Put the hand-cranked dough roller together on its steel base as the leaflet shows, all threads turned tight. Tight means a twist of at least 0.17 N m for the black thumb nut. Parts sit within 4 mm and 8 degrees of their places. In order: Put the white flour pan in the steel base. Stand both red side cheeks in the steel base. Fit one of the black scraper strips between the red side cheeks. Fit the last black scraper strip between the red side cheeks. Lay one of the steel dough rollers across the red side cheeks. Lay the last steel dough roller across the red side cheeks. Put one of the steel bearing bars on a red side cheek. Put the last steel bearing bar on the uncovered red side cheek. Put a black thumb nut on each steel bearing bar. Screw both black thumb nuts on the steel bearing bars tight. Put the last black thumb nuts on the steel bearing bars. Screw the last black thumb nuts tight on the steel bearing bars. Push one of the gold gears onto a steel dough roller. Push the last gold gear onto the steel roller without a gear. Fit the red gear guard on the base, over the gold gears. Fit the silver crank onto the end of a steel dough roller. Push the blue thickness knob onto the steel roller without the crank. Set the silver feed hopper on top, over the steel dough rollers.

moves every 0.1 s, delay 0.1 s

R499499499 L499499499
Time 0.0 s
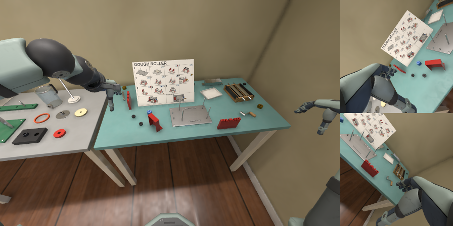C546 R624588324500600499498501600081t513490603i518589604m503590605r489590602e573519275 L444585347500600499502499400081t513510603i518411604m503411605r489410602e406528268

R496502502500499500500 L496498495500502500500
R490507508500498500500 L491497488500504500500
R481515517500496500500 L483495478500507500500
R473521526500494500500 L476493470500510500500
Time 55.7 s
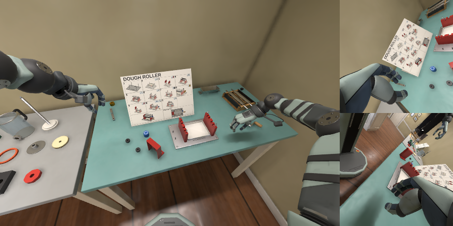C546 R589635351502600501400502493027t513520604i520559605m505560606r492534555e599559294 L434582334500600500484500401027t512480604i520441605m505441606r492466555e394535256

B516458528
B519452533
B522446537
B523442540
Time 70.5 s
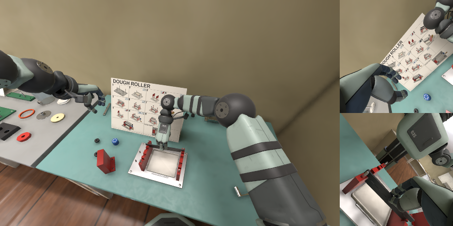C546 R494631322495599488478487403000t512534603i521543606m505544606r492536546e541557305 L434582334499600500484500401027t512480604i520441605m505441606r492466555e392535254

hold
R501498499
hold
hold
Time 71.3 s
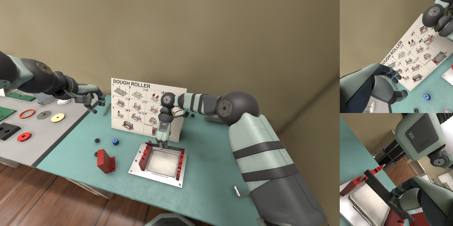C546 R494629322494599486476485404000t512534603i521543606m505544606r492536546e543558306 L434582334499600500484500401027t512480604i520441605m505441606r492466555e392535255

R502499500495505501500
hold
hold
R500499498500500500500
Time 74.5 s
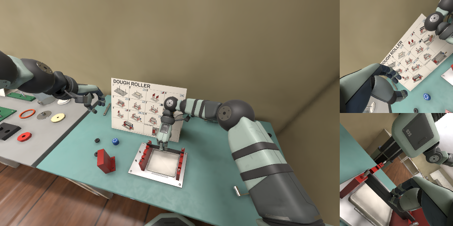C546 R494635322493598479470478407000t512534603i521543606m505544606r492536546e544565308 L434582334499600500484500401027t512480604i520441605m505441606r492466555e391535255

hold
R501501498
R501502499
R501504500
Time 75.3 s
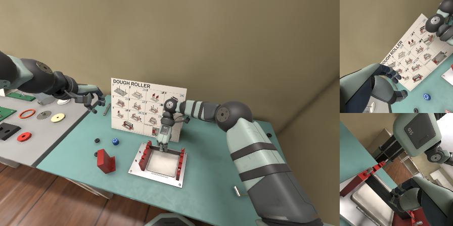C546 R494638322493598479471478407000t512534603i521543606m505544606r492536546e543567308 L434582334499600500484500401027t512480604i520441605m505441606r492466555e391535255

R502501499
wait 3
Rt503520491i497489495m499488494
R501501499t500499500i500499500m500499500
Ri500501500m500501500
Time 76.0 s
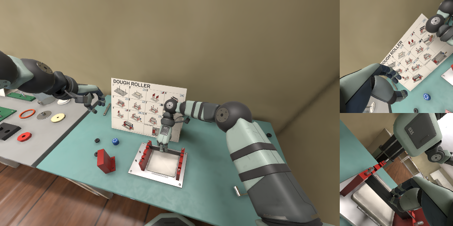C546 R494638322493598479471478407000t513533603i522544606m505545606r492536546e543567308 L434582334499600500484500401027t512480604i520441605m505441606r492466555e391535255

hold
Rt500500499i499500499m500500499
Ri500502500m500501500
Rt500496500i500506499m500505499
Rt500491501i500512498m500510499r500499504
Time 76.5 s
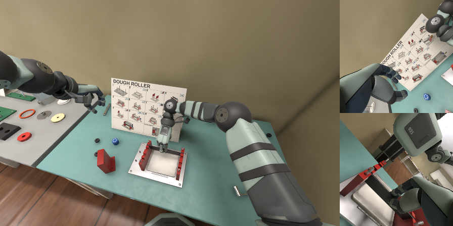C546 R494638322493598479470478407003t512531603i521546607m505548606r492536546e543567308 L434582334499600500484500401027t512480604i520441605m505441606r492466555e391535255

Rt500486501i498512496m500511499
Rt500489501i499512499m500509500r500499504
Rt500495501i499506501r500499505
Rr500499505
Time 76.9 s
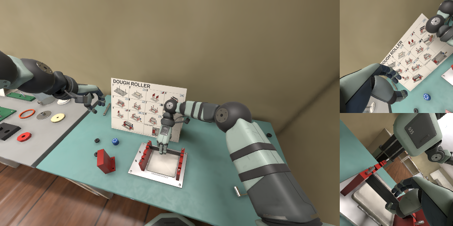C546 R494638322493598479470478407028t512519604i520559604m505559605r492534551e543567308 L434582334499600500484500401027t512480604i520441605m506441606r492466555e391535255

Ri500500501
hold
R502494500r500500501
R502484502
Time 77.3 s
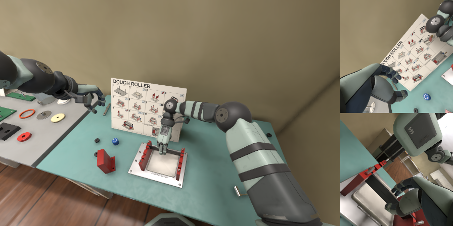C546 R495638322493598479471478407027t512519605i520559605m505559605r492534555e543567308 L434582334499600500484500401027t512480604i520441605m505441606r492466555e391535255

R503472503
R503463502
R516465498501506499500
R539477492501515496500
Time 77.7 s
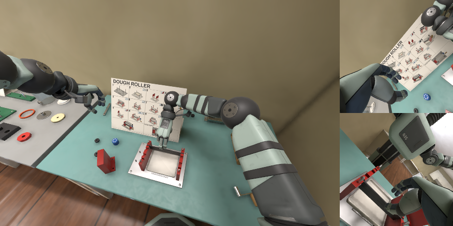C546 R497625324493598480468479408027t512519605i520559605m505559605r492534555e548559307 L434582334500600500484500401027t512480604i520441605m505441606r492466555e392535255

R558488488502523494500
R565495485502527494500
R567497486502528494500e532456471
R567499489502528494500
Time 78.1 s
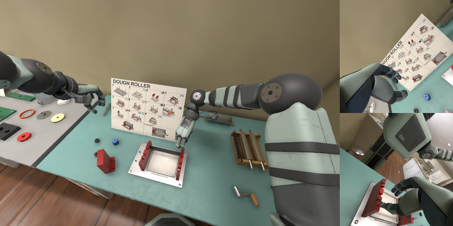C546 R522622319495599485435485425027t512519605i520559605m505559605r492534555e561538297 L434582334499600500484500401027t512480604i520441605m505441606r492466555e391535255

R567499494503528495500
R567499501503528495500
R566499508503528495500
R566500515503528495500
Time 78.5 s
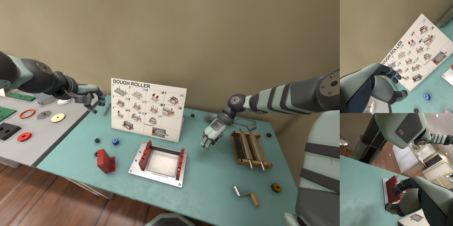C546 R549621320497600491410493457027t512519605i520559605m505559605r492534555e575530287 L434582334500600500484500401027t512480604i520441605m505441606r492466555e391535255

R564500520504527496500
R562500523504526497500
R561501525504526497500
R560505525504526497500
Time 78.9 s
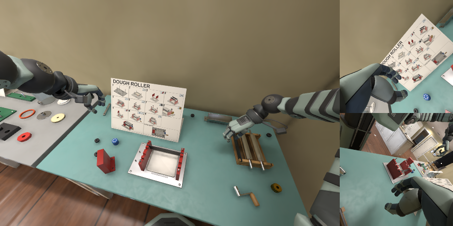C546 R575622330499600497400499494027t512519605i520559605m505559605r492534555e589533281 L433582334499600500484500401027t512480604i520441605m505441606r492466555e391535255

R548517519503521498500
R528536511502512499500
R510544504501505499500
R502538501
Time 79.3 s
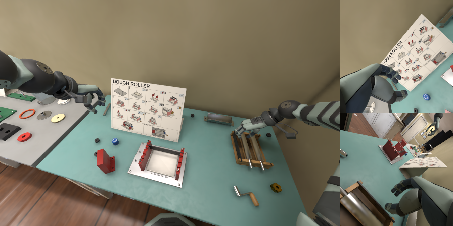C546 R588635335501600499401501515027t512519605i520559605m505559605r492534555e596543284 L433582334499600500484500401027t512480604i520441605m506441606r492466555e391535255

R499522499
R498509498
hold
hold
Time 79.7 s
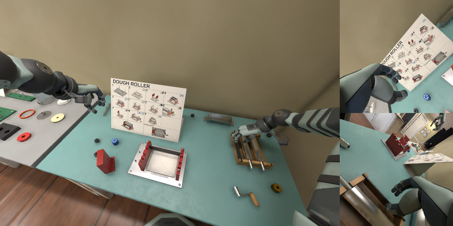C546 R589641335501600500401501515027t512519605i520559605m505559605r492534555e597546286 L433582334499600500484500401027t512480604i520441605m505441606r492466555e391535255

R500499499
hold
hold
hold
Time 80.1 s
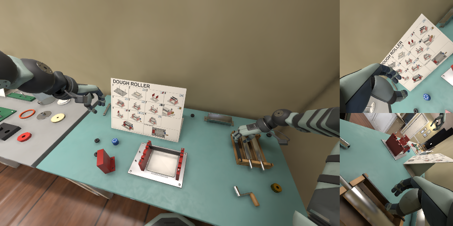C546 R589640335501600500401501515027t512519605i520559605m505559605r492534555e597546286 L433582334499600500484500401027t512480604i520441605m505441606r492466555e391535255

hold
hold
R499499499
R498499499
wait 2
R499499499
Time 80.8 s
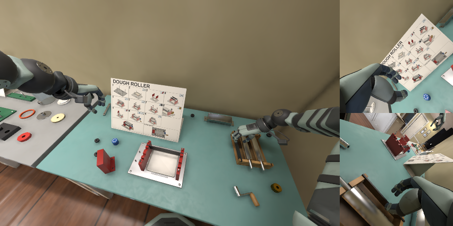C546 R588640335501600500401501515027t512519605i520559605m505559605r492534555e597546286 L433582334499600500484500401027t512480604i520441605m505441606r492466555e391535255

hold
R499501499t500503500i500498500m500498500
R500509498t500506500i500495500m500495500
R500517498t500506500i500495500
R500518498t500506500i500494500m500495500
R499513498t500506500i500494500m500495500
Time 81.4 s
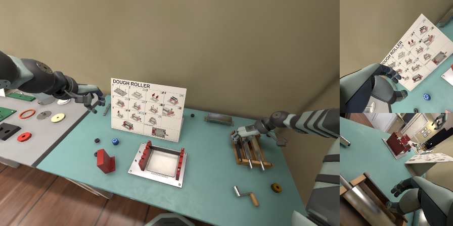C546 R588645335501600500401501515018t512524605i520555606m505555605r492534555e597550288 L433582334499600500484500401027t512480604i520441605m505441606r492466555e391535255

R500507498t500506500i500494500m500495500
R500504498t500506500i500494500m500495500
R500501499t500506500i500494500m500495500
Rt500506500i500494500m500495500
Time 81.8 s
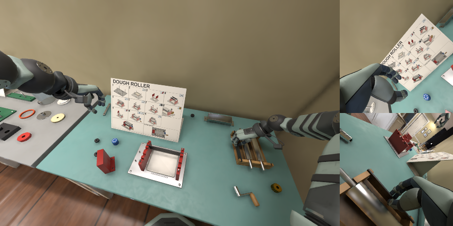C546 R588648335501600500401501515005t513531605i520548606m505549605r492534555e597551288 L433582334499600500484500401027t512480604i520441605m505441606r492466555e391535255

Rt500505500i500494500m500495500
Rt500501499i500499499m500494500
R500498499t502518493i498490496m499493496r500500499
R500493499t504534481i496484492m499487491r500500497
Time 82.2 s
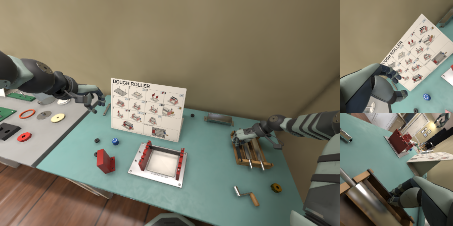C546 R588648335501600500401501515001t513531606i520545606m506545606r492534555e597551288 L433582334499600500484500401027t512480604i520441605m505441606r492466555e391535255

R500485499t507544470i494479488m498483487
R500474499t507543471
R499467499i495477487r500500498
R499468499t507540473m499482488r500500498
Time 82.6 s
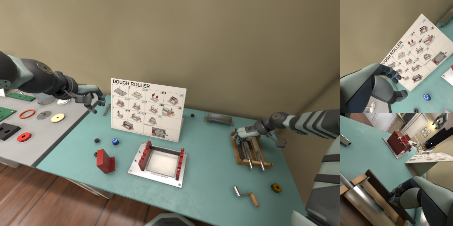C546 R588641335501600500401501515000t512535605i520544606m505545605r492534553e596545285 L433582334499600500484500401027t512480604i520441605m505441606r492466555e391535255

R499473499i494478488m498481488r500500498
R499485499
Rr500500498
R500499499
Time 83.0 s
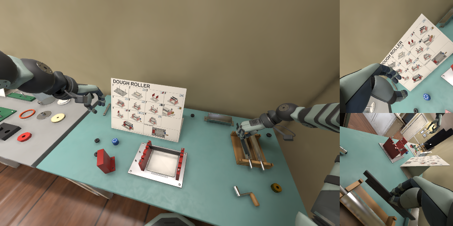C546 R588632335501600500401501515000t512535605i520544606m505546605r492534551e596541283 L434582334499600500484500401027t512480604i520441605m505441606r492466555e391535255

hold
Rr500501498
hold
hold
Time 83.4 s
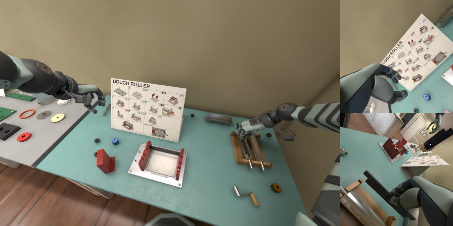C546 R588632335501600500401501515000t512535605i520544606m505546605r492534548e596541283 L433582334499600500484500401027t512480604i520441605m505441606r492466555e391535255

R491494496500496501500
R480489493500492501500r500501499
R465481489500486500500
R453476486499481500500e475478500
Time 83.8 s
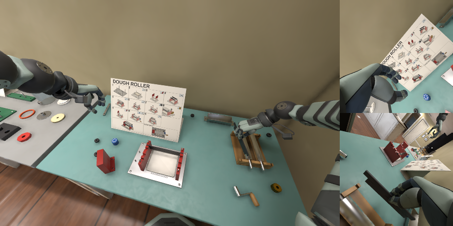C546 R580628333500600500400500504000t512535605i520544606m505546605r492535547e591537283 L433582334499600500484500401027t512480604i520441605m505441606r492466555e390535255

R443475483499478500500
R440479482498476500500
R439484482498475500500
R440489482498475501500
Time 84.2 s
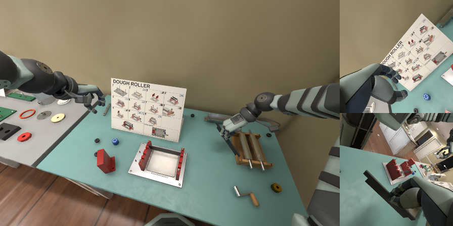C546 R557619327501600498404500471000t512535605i520544606m505546605r492536547e578528284 L434582334499600500484500401027t512480604i520441605m505441606r492466555e391535255

R438494481498475502500
R438498480498475502500
R439500480498475502500
R439500480499475502500
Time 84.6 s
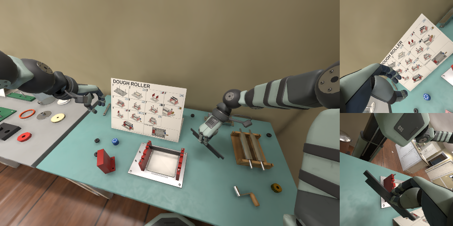C546 R531618319500600495421497439000t512535605i520544606m505546605r492536547e562527288 L434582334499600500484500401027t512480604i520441605m505441606r492466555e391535255

R439502481499475502500
R439505480499475502500
R439508480498476503500
R443510481498477503500
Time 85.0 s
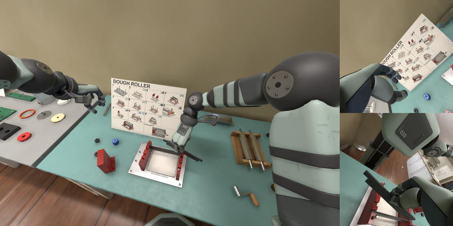C546 R506620311500600493448494415000t512535605i520544606m505546605r492536547e546532292 L434582334499600500484500401027t512480604i520441605m505441606r492466555e391535255

R452511484499480502500
R465511488500485502500
R480513493500492502500
R494514496500497501500
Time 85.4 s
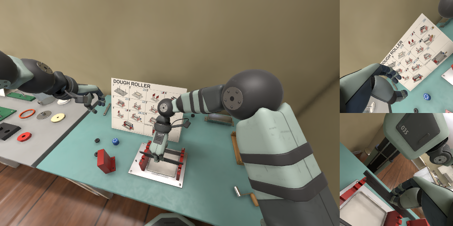C546 R490625306499600492468492406000t512535605i520544606m505546605r492536547e535539295 L434582334500600500484500401027t512480604i520441605m505441606r492466555e392535255

R501510499
hold
hold
hold
hold
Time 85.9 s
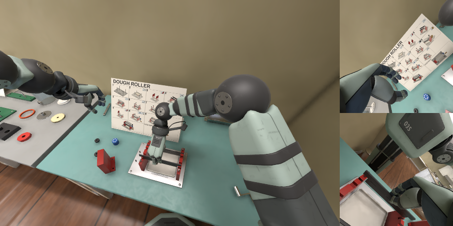C546 R490628306499600492469492405000t512535605i520544606m505546605r492536547e533541296 L434582334499600500484500401027t512480604i520441605m505441606r492466555e391535255

hold
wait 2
Rt508540473m498480487r500501500
R502500499
R503500499
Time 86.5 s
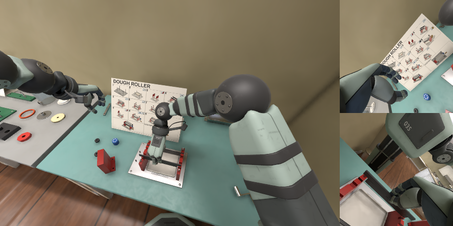C546 R490628306499600492468492405000t512535605i520544606m505545605r492536547e533541296 L434582334499600500484500401027t512480604i520441605m506441606r492466555e392535255

hold
hold
hold
R501501499500499500500
R501503499
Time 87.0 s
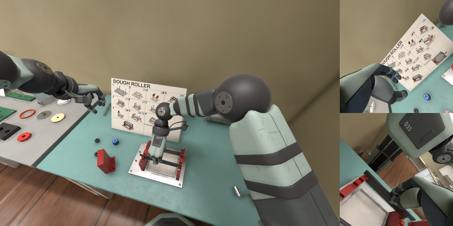C546 R490628306499600492469492405000t512535605i520544606m505545605r492537547e533541296 L434582334499600500484500401027t512480604i520441605m505441606r492466555e392535255

R501505499500499500500
R501504499
R501504499
R501505499
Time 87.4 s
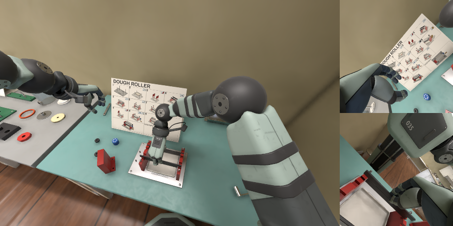C546 R490630306499600492470492405000t512535605i520544606m505545605r492537547e532542296 L434582334499600500484500401027t512480604i520441605m505441606r492466555e392535255

R501506498
R501507498
hold
R501502499
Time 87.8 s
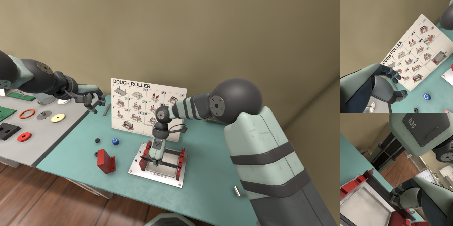C546 R490633306499600491470492405000t512535605i520544606m505545605r492537547e531544297 L434582334499600500484500401027t512480604i520441605m505441606r492466555e392535255

hold
hold
hold
R502499499501500500500
R502500499
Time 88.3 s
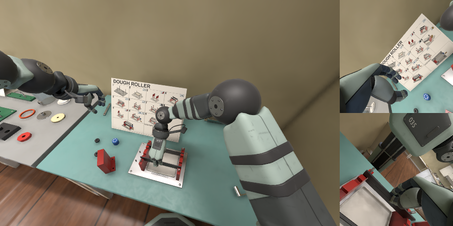C546 R490633306499600492470492405000t512535605i520544606m505545605r492537547e531543297 L434582334499600500484500401027t512480604i520441605m505441606r492466555e392535255

R501502499t508540473i494477487
R501503499
R502502500
R502501501
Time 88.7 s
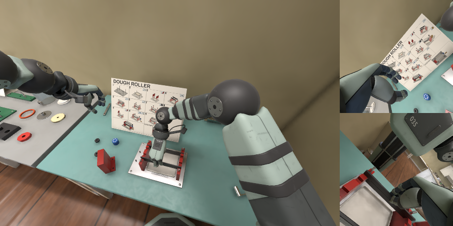C546 R490634306499600492470492405000t512535605i520544606m505545605r492537547e531544297 L434582334499600500484500401027t512480604i520441605m505441606r492466555e392535255

hold
R501500500
R501501499
R501501497
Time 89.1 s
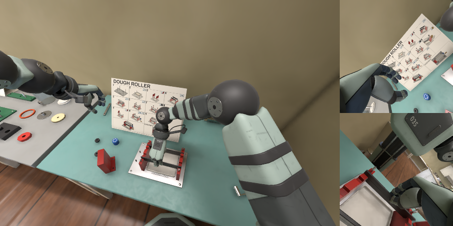C546 R490634307499600492470492405000t512535605i520544606m505546605r492537547e531544297 L434582334499600500484500401027t512480604i520441605m506441606r492466555e392535255

hold
hold
R501500499
R501501500
R501504500
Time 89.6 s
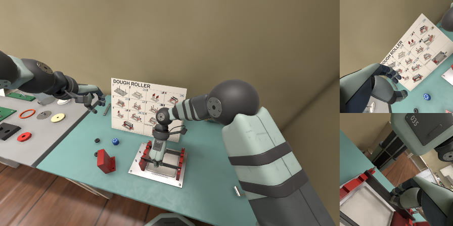C546 R490635306499600492470492405000t512535605i520544606m505545605r492537547e530544297 L434582334499600500484500401027t512480604i520441605m505441606r492466555e392535255

R501505499
R501506499
R501506499
hold
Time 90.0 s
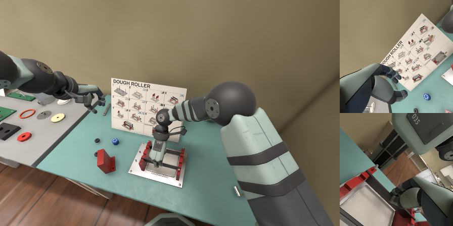C546 R490637306499600492470492405000t512535605i520544606m505546605r492537547e530546298 L434582334499600500484500401027t512480604i520441605m505441606r492466555e392535255

hold
hold
R501501499
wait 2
Rt504522490i497488495m499489494
Rt500501500i500499500m500499500
Rt500499500i500501500m500501500
hold
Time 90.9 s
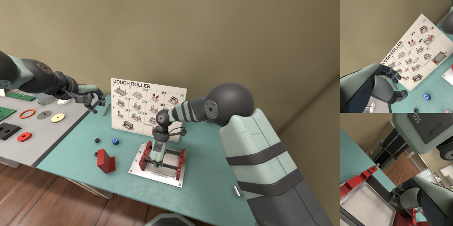C546 R490638306499600492470492405001t512533605i520546606m505547606r492537547e530546298 L434582334499600500484500401027t512480604i520441605m505441606r492466555e392535255

Rt500500499i500501499m500501499
Rt500500499
Rt500496500i500505500m500505500
Rt500491499i500509499m500509500r500499504
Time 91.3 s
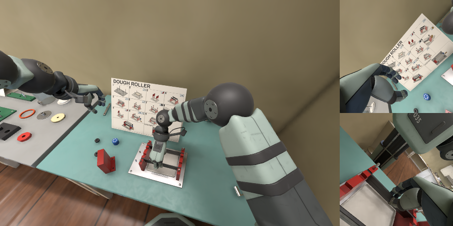C546 R490638306499600492470492405004t512532605i520548606m505549605r492537547e529546298 L434582334499600500484500401027t512480604i520441605m506441606r492466555e392535255

Ri499507499
Rt500496500i500504500m500503500r500499504
Ri500500501m500499500r500499504
Ri500499500m500497500r500499504
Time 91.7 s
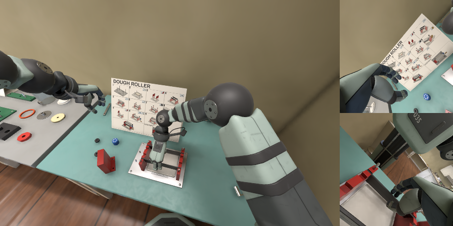C546 R490638306499600492470492405017t512525604i520554606m505555605r492535551e529546298 L434582334499600500484500401027t512480604i520441605m505441606r492466555e392535255

Ri500499500r500499504
hold
hold
hold
R501494499
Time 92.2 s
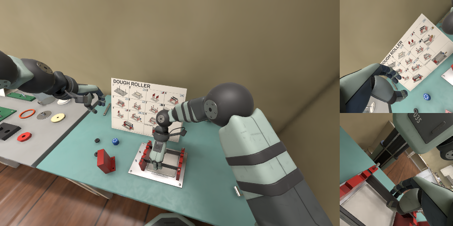C546 R490638306499600492470492405015t512525605i520553606m505553605r492534555e529546298 L434582334499600500484500401027t512480604i520441605m505441606r492466555e392535255

R501484500
R503477501500503500500
R506476502499510499500
R511479503499520499500
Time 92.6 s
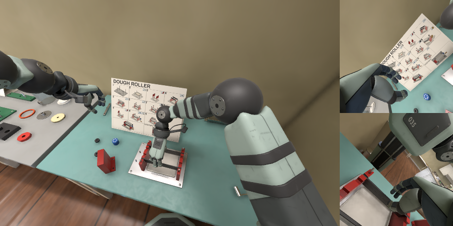C546 R491630307500600492464492407015t512525605i520553606m505553605r492534555e533541296 L434582334500600500484500401027t512480604i520441605m505441606r492466555e392535255

R515482505498530499500
R518485506497537498500e538480494
R519487506497539498500
R518488506497539498500
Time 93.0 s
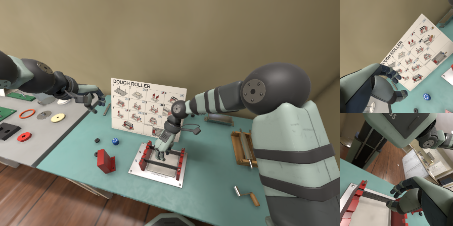C546 R497624310498599489424491435015t512525605i520553606m505553605r492534555e547533293 L434582334499600500484500401027t512480604i520441605m505441606r492466555e391535255

R518489506497539497500
R518491506497539496500
R518494506496539496500
R518496506496539496500
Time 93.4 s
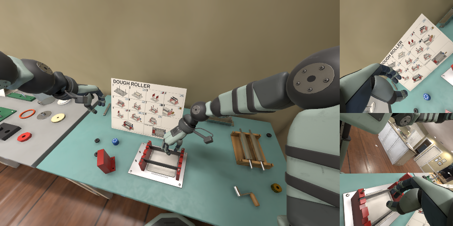C546 R504621313496599486401494486015t512525605i520553606m505553605r492534555e558525286 L434582334500600500484500401027t512480604i520441605m506441606r492466555e391536255

R518498506496538496500
R518499506496538496500
R518499506496539495500
R518499506496538495500
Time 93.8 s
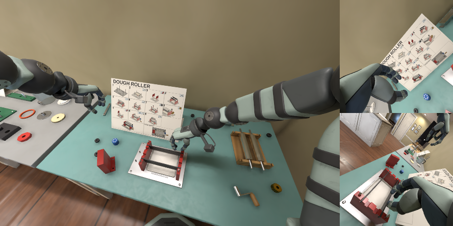C546 R511620315494598483409501541015t512525605i520553606m505553605r492534555e561519278 L434582334499600500484500401027t512480604i520441605m505441606r492466555e391536255

R517499505495538495500
R517500505495538494500
R517500506495538494500
R518500506495539494500
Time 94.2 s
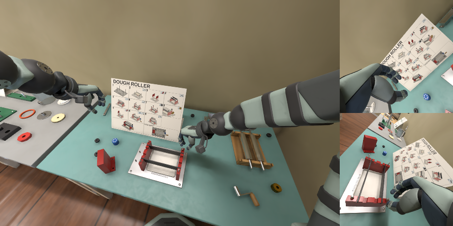C546 R518620318492598480444512582015t512525605i520553606m505553605r492534555e556514271 L434582334499600500484500401027t512480604i520441605m505441606r492466555e391535255

R518500506495538493500
R517502506494538493500
R517506506494538493500
R517511506494538493500e474507505
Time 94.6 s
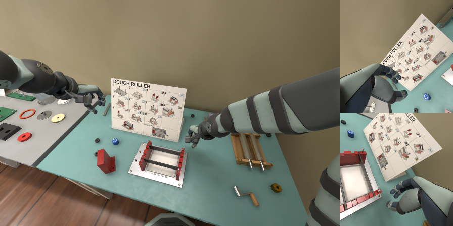C546 R525621321490597477497523597015t512525605i520553606m505553605r492534555e544512267 L434582334499600500484500401027t512480604i520441605m505441606r492466555e391535255

R518515506494538492500e486511516
R518519506494539492500e491515524
R518522506494538492500e492519530
R518525506494537492500e492524533
